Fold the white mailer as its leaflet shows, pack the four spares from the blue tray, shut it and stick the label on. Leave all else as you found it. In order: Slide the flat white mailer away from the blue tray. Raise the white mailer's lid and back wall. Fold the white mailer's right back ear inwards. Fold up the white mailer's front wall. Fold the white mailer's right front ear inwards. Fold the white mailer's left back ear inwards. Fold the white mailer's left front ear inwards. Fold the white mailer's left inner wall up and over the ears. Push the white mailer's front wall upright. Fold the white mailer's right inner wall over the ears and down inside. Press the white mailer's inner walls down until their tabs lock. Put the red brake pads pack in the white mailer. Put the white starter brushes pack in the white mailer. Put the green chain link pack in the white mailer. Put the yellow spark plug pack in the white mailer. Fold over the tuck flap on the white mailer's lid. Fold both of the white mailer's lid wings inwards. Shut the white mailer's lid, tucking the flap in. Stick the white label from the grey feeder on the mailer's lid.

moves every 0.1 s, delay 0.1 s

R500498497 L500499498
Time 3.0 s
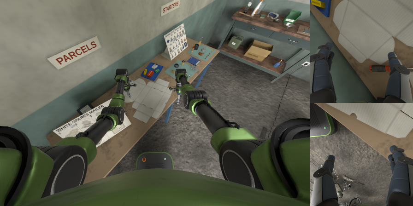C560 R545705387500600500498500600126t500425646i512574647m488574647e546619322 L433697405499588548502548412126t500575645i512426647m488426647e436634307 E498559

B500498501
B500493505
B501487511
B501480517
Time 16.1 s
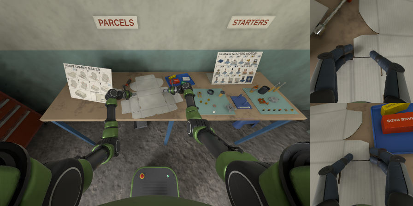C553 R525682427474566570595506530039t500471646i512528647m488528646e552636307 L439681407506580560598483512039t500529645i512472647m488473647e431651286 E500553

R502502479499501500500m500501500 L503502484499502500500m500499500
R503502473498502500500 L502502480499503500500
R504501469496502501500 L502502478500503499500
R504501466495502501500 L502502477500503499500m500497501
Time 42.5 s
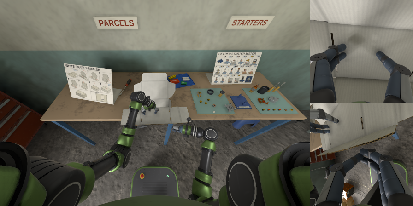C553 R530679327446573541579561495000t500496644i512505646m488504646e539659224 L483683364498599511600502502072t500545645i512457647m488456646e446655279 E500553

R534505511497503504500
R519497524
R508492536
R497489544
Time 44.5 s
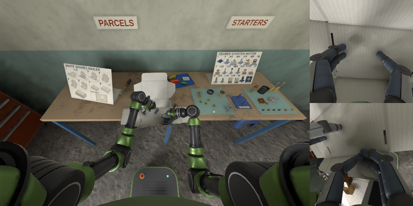C553 R512676343461591513590541485000t500497644i512506646m488505646e548661252 L483683364498599510600502502072t500545645i512457647m488456647e446654279 E500553

R511482510 Lt500500501
R519473512
R523469511 Lm500497502
R517467515
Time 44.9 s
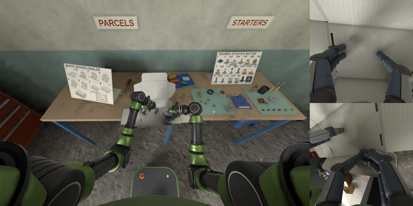C553 R516670345461591513590541485000t500497644i512506646m488505646e548660255 L483683364498599510600501501072t500545645i512457647m488456646e446655278 E500553

R509470520
R502478518
hold
R499495504
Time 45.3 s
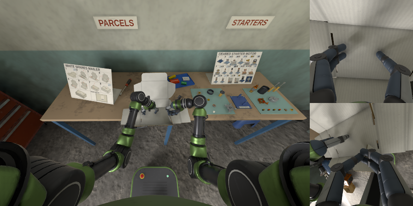C553 R519661351461591513590541485000t500497644i512506646m488505646e549659265 L483683363499599510600501501072t500545646i512457647m488456646e446655278 E500553

hold
hold
Lt500499500
hold
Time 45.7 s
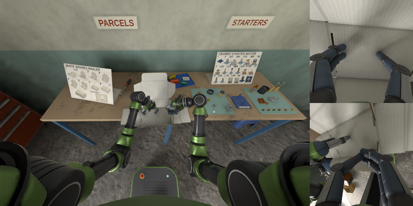C553 R519661351461591513590541485000t500497644i512506646m488505646e550659266 L483683363499599511600501501072t500545646i512457647m488456646e446655278 E500553

hold
R497501503500499498500 L499505498
R495502506500499497500t500493502i500506501m500507501 L497498498500500498500t500495500i500504500m500503501
R493504509500498495500t500481503i500519502m500520502 L487489498500498494500i500505500m500505500
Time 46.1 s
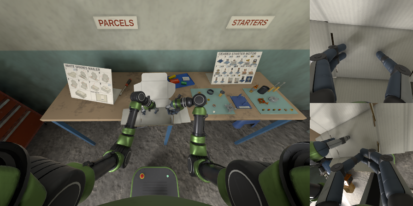C553 R519661352462592513590540485000t500497644i512506646m488505646e550658266 L483683363498599510600502501072t500545645i512457647m488456647e446655278 E500553

R491505511500497494500t500463502i500533501m500533501 L476480499500495490500t500495500i500505500
R490506511500497493500t500470500i500527500 L466474499500494488500t500495500i500505500m500505500
R489507511501497492500t500477499i500521499m500522499 L462474500500493487500t500495500i500505500m500505500
R489508510501497492500t500489499 L459479500499493487500t500495500i500505500m500505500
